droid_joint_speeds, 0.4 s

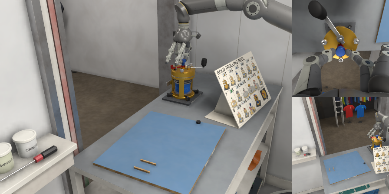R joints 5 62 -7 38 -23 95 -124, 809 -91 1041, 0 0 -100, 7 100 0, 26, tips 0 -25 176, 30 121 160, 0 24 178, -30 121 160. Torso joints 818. Base. Camera 98 1320 1522, 52 -75 -41, -83 -56 -4

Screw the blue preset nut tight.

[-0.03, 0.01, -0.09, -0.01, 0.08, 0.01, 0.58, 0.93, 0.000, 0.000, 0.000, 0.000, -0.022, 0.017, 0.000, 0.000, 0.000, 0.000, -0.022, 0.017, 0.000, 0.000, 0.000, 0.000]
